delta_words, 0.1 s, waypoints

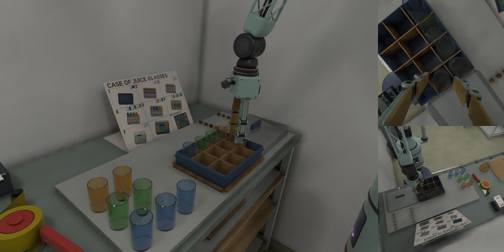R 214 417 894, 0 100 0, -9 0 100, 76. Camera 1363, 2 40 91, 100 -5 0

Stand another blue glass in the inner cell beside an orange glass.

R up 20 near 5 tipaway 0
